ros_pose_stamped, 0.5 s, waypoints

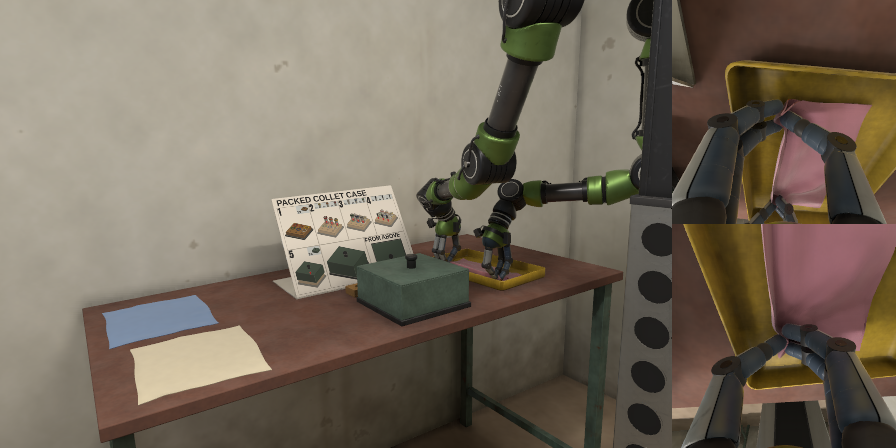R 362 -16 24, -1 -3 -100, -2 -100 3, 0, tips 0 -6 143, 12 7 145, -12 7 145. L 557 -18 24, 0 3 -100, -2 -100 -3, 0, tips 0 4 141, 12 -10 144, -12 -7 145. Base. Camera -539 1105 474, 82 -53 -20, -55 -84 -4
right_pose: {position: {x: 0.3615, y: -0.0160, z: 0.0238}, orientation: {x: 1.000, y: -0.009, z: -0.003, w: 0.016}}
right_gripper: {position: 0.0000}
right_thumb: {thumb_x: 0.0000, thumb_y: -0.0057, thumb_z: 0.1426}
right_index: {index_x: 0.0115, index_y: 0.0066, index_z: 0.1448}
right_middle: {middle_x: -0.0115, middle_y: 0.0073, middle_z: 0.1448}
left_pose: {position: {x: 0.5566, y: -0.0178, z: 0.0240}, orientation: {x: -1.000, y: 0.009, z: -0.001, w: 0.014}}
left_gripper: {position: 0.0000}
left_thumb: {thumb_x: 0.0000, thumb_y: 0.0042, thumb_z: 0.1413}
left_index: {index_x: 0.0115, index_y: -0.0096, index_z: 0.1445}
left_middle: {middle_x: -0.0115, middle_y: -0.0074, middle_z: 0.1446}
base: {forward: 0.0000, left: 0.0000, turn_left: 0.000}

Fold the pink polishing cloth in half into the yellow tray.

right_pose: {position: {x: 0.3618, y: -0.0094, z: 0.0280}, orientation: {x: 1.000, y: -0.009, z: -0.003, w: 0.016}}
right_gripper: {position: 0.0290}
right_thumb: {thumb_x: 0.0000, thumb_y: -0.0236, thumb_z: 0.1449}
right_index: {index_x: 0.0115, index_y: 0.0224, index_z: 0.1464}
right_middle: {middle_x: -0.0115, middle_y: 0.0222, middle_z: 0.1464}
left_pose: {position: {x: 0.5568, y: -0.0114, z: 0.0276}, orientation: {x: -1.000, y: 0.009, z: -0.001, w: 0.015}}
left_gripper: {position: 0.0288}
left_thumb: {thumb_x: 0.0000, thumb_y: 0.0241, thumb_z: 0.1454}
left_index: {index_x: 0.0115, index_y: -0.0221, index_z: 0.1465}
left_middle: {middle_x: -0.0115, middle_y: -0.0229, middle_z: 0.1466}
base: {forward: 0.0000, left: -0.0001, turn_left: 0.000}
